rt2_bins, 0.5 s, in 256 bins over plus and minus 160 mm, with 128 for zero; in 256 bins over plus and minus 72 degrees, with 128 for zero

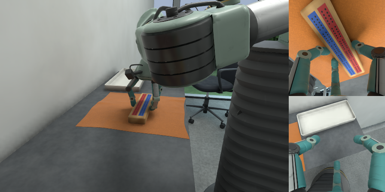R 460 -95 988, 69 0 -72, -36 -86 -35, 84, tips 0 -50 146, 43 25 147, -43 25 146. L 454 236 821, 5 2 -100, 95 30 5, 44, tips 0 45 147, 16 -16 143, -17 -16 144. Base. Camera 209 730 1060, 43 -83 -36, -88 -47 1

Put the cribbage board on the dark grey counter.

0 128 128 128 128 128 128 103 128 128 128 128 128 128 128 128 128 111 122 130 128 127 129 202 128 128 128 128 128 128 128 128 128 128 128 128
